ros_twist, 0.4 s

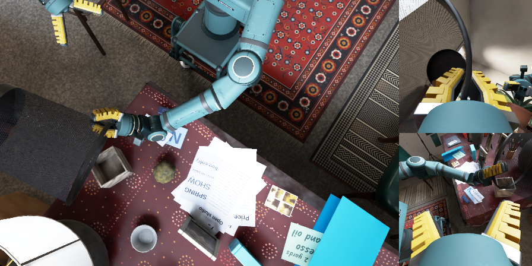R 586 -110 365, 14 82 -55, 98 -21 -6, 87. L 765 35 285, 45 -61 65, -88 -22 41, 0. Camera 744 382 1064, -15 -11 -98, -58 82 0

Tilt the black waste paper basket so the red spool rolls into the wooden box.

right_twist: {linear: {x: 0.000, y: 0.000, z: 0.000}, angular: {x: 0.00, y: 0.00, z: 0.00}}
right_gripper: {position: 0.087}
left_twist: {linear: {x: -0.002, y: 0.005, z: 0.000}, angular: {x: -0.04, y: -0.01, z: 0.00}}
left_gripper: {position: 0.000}
